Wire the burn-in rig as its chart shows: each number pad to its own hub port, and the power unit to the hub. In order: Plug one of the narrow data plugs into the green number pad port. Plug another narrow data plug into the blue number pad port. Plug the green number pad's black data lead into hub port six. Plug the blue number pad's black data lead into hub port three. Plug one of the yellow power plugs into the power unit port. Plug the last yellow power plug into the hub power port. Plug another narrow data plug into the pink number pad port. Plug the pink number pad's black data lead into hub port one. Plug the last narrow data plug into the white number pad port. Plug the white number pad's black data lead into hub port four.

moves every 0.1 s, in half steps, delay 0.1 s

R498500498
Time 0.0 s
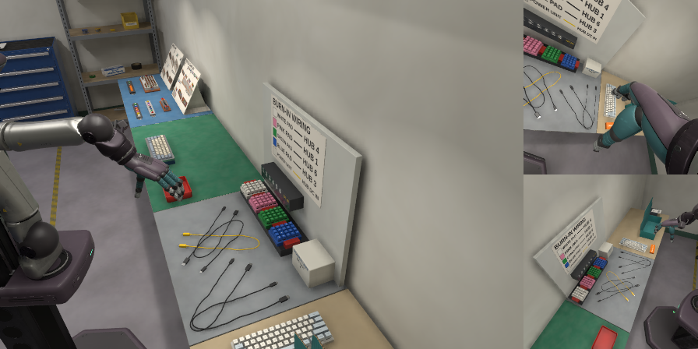C533 R421649459500600500600500504096t515488623i521606624m504606625r487607622l472604602e307611468

B504500503
B514501512
B528502524
B541503536
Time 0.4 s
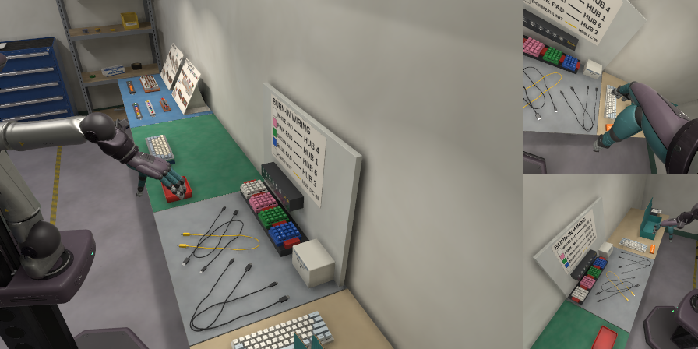C533 R423649462501600500600499506096t515488623i521606624m504606625r487607622l472604602e309611469

R508502501 B552505545
B560506552
B564507556
B564506557
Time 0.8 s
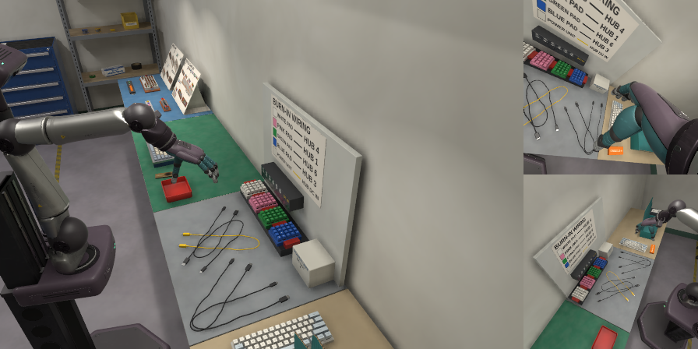C533 R446649482500600500598500519096t515488623i521606624m504606625r487607622l472604602e329611473

B561506555
B555505550
B547505541
B535503531
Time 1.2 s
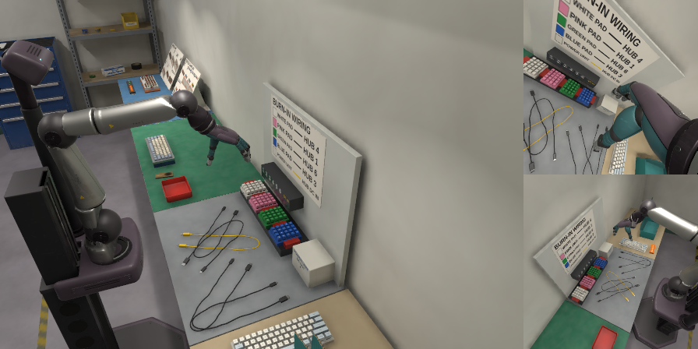C533 R465649505500600500594500533096t515488623i521606624m504606625r487607622l472604602e353611481

B522502519
hold
hold
hold
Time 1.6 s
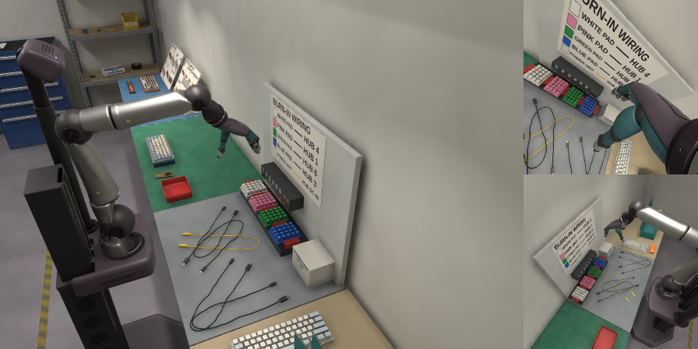C533 R472649517500600500592500539096t515488623i521606624m504606625r487607622l472604602e362611486

hold
hold
hold
hold
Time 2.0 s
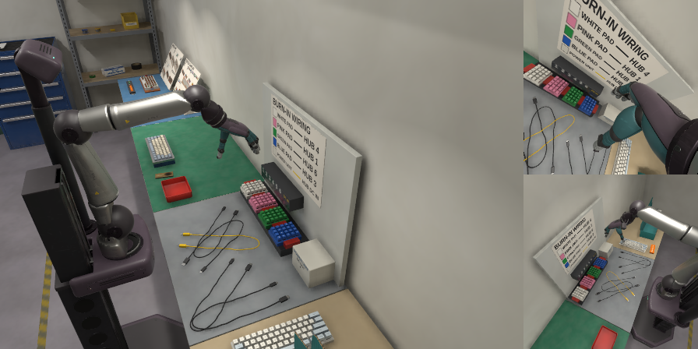C533 R472649516500600500592500538096t515488623i521606624m504606625r487607622l472604602e362611485

hold
R500496498
R500488498e500488500
R500476498e500476500
R498464498e500462500
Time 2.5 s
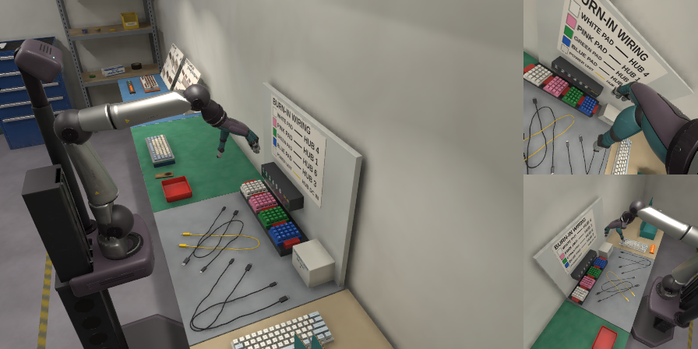C533 R472648516500600500592500538096t515488623i521606624m504606625r487607622l472604602e362611486

R498452498e500454500
R498440498e500448500
R500432498e502446500
R500436498e502446500
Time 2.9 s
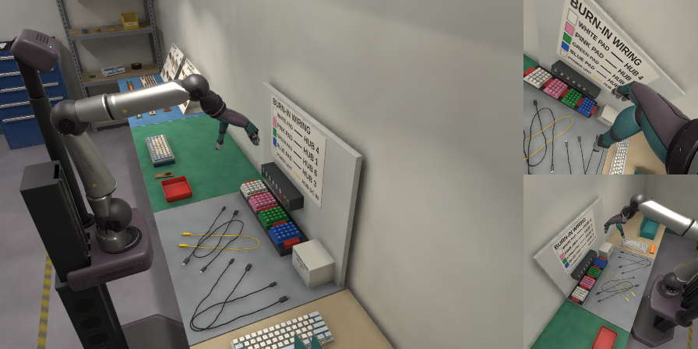C533 R472640516500600500592500538096t515488623i521606624m504606625r487607622l472604602e362604485

R500442498e502446500
R500446498e500446500
R500446498e500446500
R500446498e500446500
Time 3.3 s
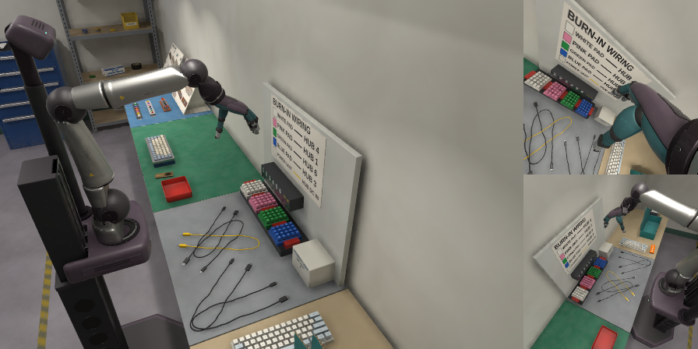C533 R472630516500600500592500538096t515488623i521606624m504606625r487607622l472604602e362595485

R498446498e500446500
R498446498e500446500
R498446498e500446500
R500448498e500446500
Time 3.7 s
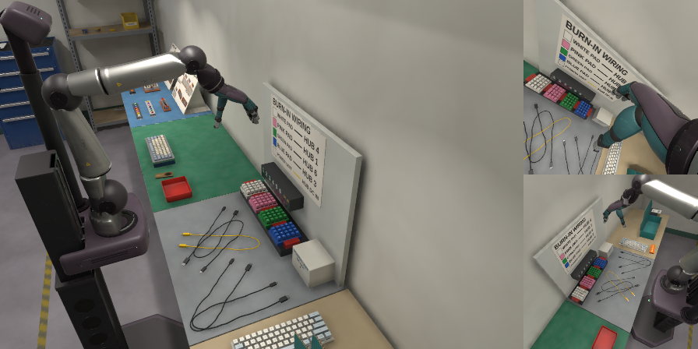C533 R472622516500600500592500538096t515488623i521606624m504606625r487607622l472604602e362586485

R500446498e500446500
R500446498e500446500
R500444498e500446500
R498446498e500446500
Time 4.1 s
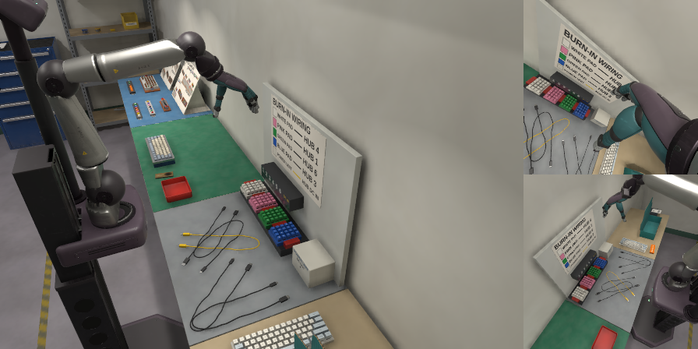C533 R472613516500600500592500538096t515488623i521606624m504606625r487607622l472604602e362577485

R498444498e500446500
R498446498e500446500
R500446498e500446500
R500448498e500446500
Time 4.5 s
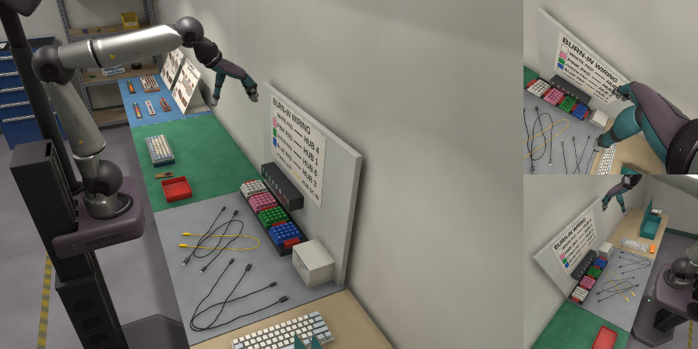C533 R472603516500600500592500538096t515488623i521606624m504606625r487607622l472604602e362568485

R500448498e500446500
R500454498e498446500
R498462498e498452500
R498476498e498466500
